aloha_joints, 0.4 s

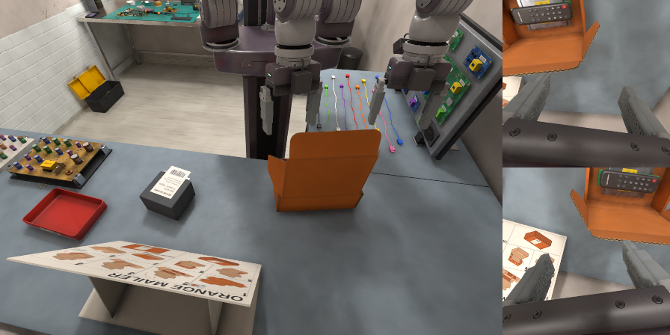R joints -22 38 -12 104 -6 39 10, 503 -23 338, 21 1 -98, -28 96 -5, 94. L joints 4 34 -14 112 1 35 -21, 506 216 337, 20 0 -98, 27 96 6, 94. Torso joints 786. Base. Camera 913 -120 659, -66 2 -75, 4 100 -2
[0.066, 0.601, -0.236, 1.958, 0.021, 0.616, -0.365, 1.00, -0.388, 0.658, -0.212, 1.818, -0.102, 0.682, 0.169, 1.00, 0.786, 0.000, 0.000, 0.000]

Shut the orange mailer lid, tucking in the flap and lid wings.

[0.060, 0.609, -0.227, 1.938, -0.001, 0.620, -0.057, 1.00, -0.353, 0.664, -0.202, 1.804, -0.007, 0.673, 0.352, 1.00, 0.786, 0.000, 0.000, 0.000]
